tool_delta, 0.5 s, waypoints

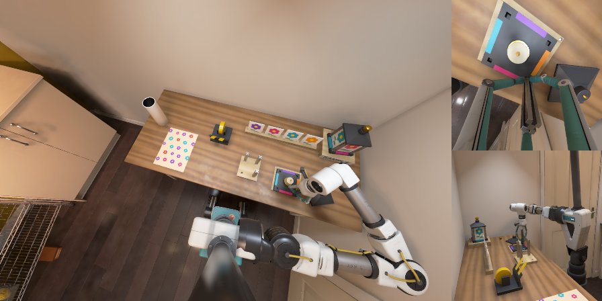R 381 847 84, 8 100 -3, 96 -8 -28, 12, tips 0 -10 199, 11 7 199, -12 8 199. Base. Camera 1746, -1 93 36, 100 1 0

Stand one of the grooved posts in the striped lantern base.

R500499512500500500488t500506498i486495495m513495495 B500501500
